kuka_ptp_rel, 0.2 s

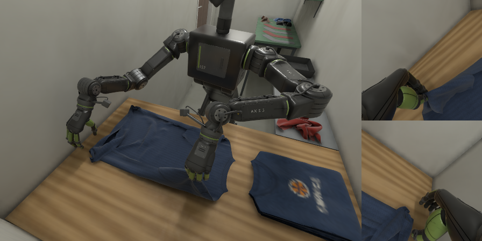R joints 58 20 -20 62 28 -78 4, 682 -274 105, -1 -1 -100, 100 7 -1, 61, tips 13 9 124, 23 85 127, 3 85 126, -13 81 122, -28 84 110. L joints 95 41 -97 93 61 -67 63, 596 190 148, 0 0 -100, -100 -7 0, 0, tips 16 -40 125, 22 -53 126, 6 -49 126, -12 -47 121, -28 -49 109. Torso joints 364. Base. Camera 877 311 675, -62 -39 -69, -54 84 2

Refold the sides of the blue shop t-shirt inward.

R: PTP_REL {A1 -3.50, A2 1.95, A3 0.94, A4 5.50, A5 0.66, A6 -1.58, A7 0.84}
R: GRIP(61.2)
R: SET_thumb({thumb_x 0.6, thumb_y 1.0, thumb_z 0.1})
